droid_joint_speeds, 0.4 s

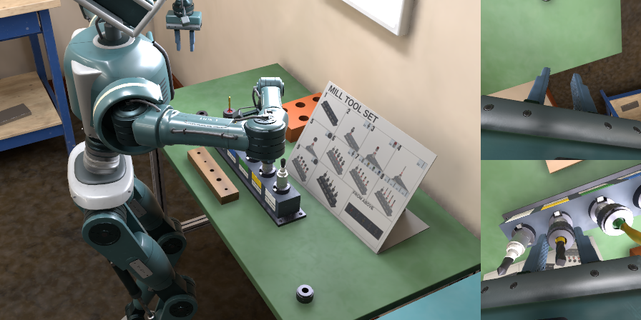R joints 96 33 -103 111 -89 79 -112, 405 -99 961, 0 0 -100, -16 99 0, 41. L joints 114 109 -102 128 -90 103 -88, 258 449 1027, -1 0 -100, -95 30 1, 34. Torso joints 430. Base. Camera 35 -1440 2014, 17 77 -61, 98 -21 0

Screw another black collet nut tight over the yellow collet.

[0.00, 0.00, 0.00, 0.02, -0.02, 0.00, 2.00, 0.73, 0.00, 0.00, 0.00, 0.00, 0.00, 0.00, 0.00, 0.69, 0.000, 0.000, 0.000, 0.000]
